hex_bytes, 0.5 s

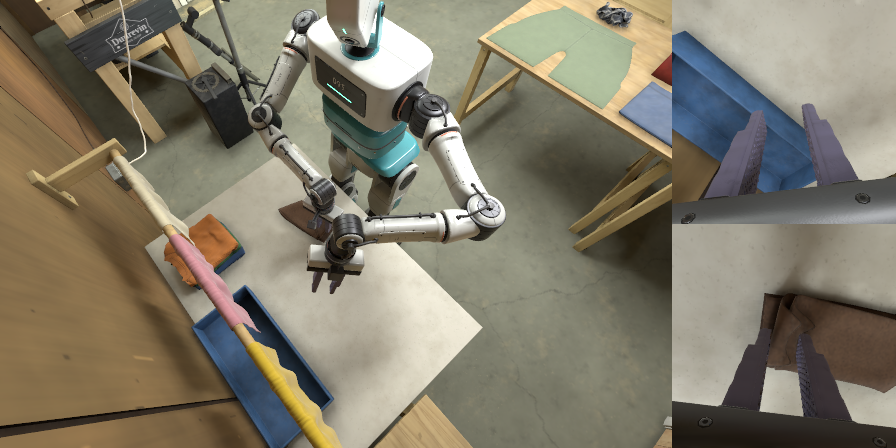R -85 1108 507, -6 100 4, -85 -7 52, 26. L -67 902 233, -26 94 -22, 96 26 -2, 37. Base. Camera 1152, -3 91 42, 100 4 0

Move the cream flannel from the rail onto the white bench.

7FC6F07D691B801800CB0800800800800800800B5B800800800
